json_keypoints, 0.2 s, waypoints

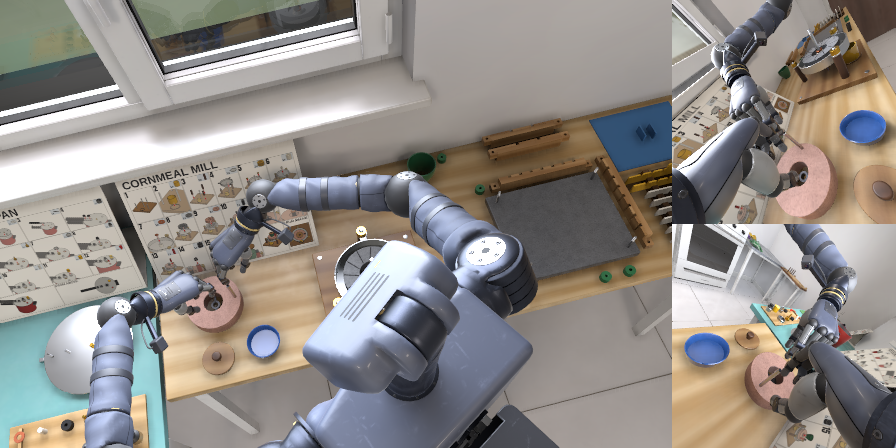R 555 39 111, 0 22 -98, 0 98 22, 19, tips 15 23 124, 15 70 126, 7 43 71, -10 41 64, -21 40 58. L 555 133 112, 0 -22 -98, 0 98 -22, 19, tips 15 -23 125, 15 -71 125, 7 -44 71, -10 -40 64, -21 -40 58. Base. Camera -67 146 1307, 40 -27 -88, -68 -73 -9
{"right": {"points": [554.7, 13.5, 228.1, 555.1, 20.5, 106.7, 555.1, 58.5, 115.2], "thumb": [14.7, 23.0, 124.0], "index": [14.7, 70.3, 125.5], "middle": [6.5, 43.5, 71.3], "ring": [-10.0, 40.7, 63.9], "little": [-21.2, 39.6, 57.7]}, "left": {"points": [554.2, 158.4, 228.7, 554.5, 151.8, 107.3, 554.7, 113.4, 115.8], "thumb": [15.1, -23.0, 124.7], "index": [15.4, -70.8, 125.0], "middle": [6.6, -43.7, 71.2], "ring": [-10.1, -40.1, 63.9], "little": [-21.3, -39.7, 57.5]}, "base": [0.0, 0.0, 0.000]}

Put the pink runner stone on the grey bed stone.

{"right": {"points": [556.6, 15.8, 225.9, 557.0, 18.5, 103.6, 556.9, 65.1, 113.9], "thumb": [14.7, 16.0, 125.0], "index": [14.7, 80.3, 125.5], "middle": [6.5, 43.6, 72.4], "ring": [-10.0, 40.7, 65.9], "little": [-21.1, 39.6, 58.9]}, "left": {"points": [556.2, 161.0, 227.5, 556.4, 157.9, 105.2, 556.5, 111.9, 115.5], "thumb": [15.1, -15.0, 123.8], "index": [15.4, -77.8, 125.0], "middle": [6.6, -43.7, 72.5], "ring": [-10.0, -40.1, 65.9], "little": [-21.2, -39.7, 58.8]}}
